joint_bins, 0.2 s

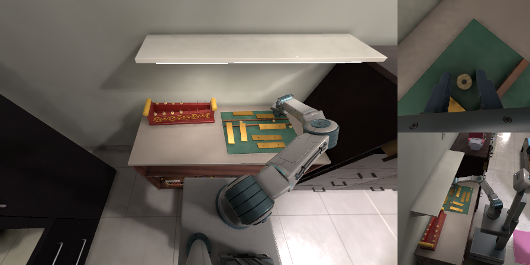R joints 59 83 58 63 86 -45 54, 686 -441 29, 37 -34 -86, -67 -74 0, 32. Torso joints 534. Base. Camera -5 150 774, 57 0 -82, 1 -100 0

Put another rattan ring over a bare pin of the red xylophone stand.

128 129 128 127 128 129 128 73 128 128 128 128
